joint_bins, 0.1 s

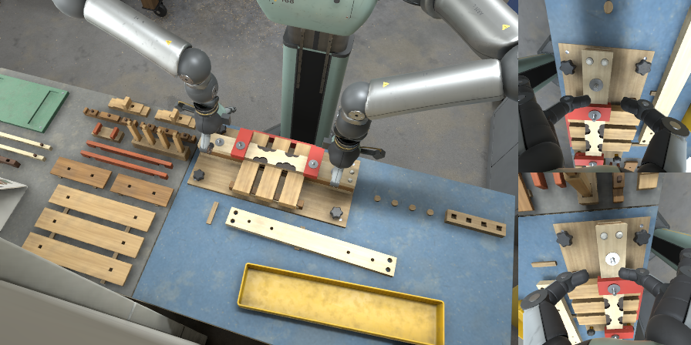R joints 98 44 -114 129 -72 -7 -6, 384 -190 108, -1 0 -100, -100 0 1, 40, tips 0 -31 129, 23 102 129, 0 27 131, -23 102 129. L joints 107 34 -125 129 -62 -4 -1, 388 163 110, 0 0 -100, 100 -1 0, 40, tips 0 31 129, 23 -102 130, 0 -27 131, -23 -100 131. Torso joints 841. Base. Camera 898 125 1064, -42 -15 -90, -29 96 -3

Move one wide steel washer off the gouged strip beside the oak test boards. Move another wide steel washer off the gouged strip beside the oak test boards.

129 127 126 130 129 127 130 77 128 127 127 128 128 128 128 128 128 128 128 128 127 128 128 130 128 126 130 76 128 130 127 128 128 128 128 128 128 128 128 128 127 128 128 128
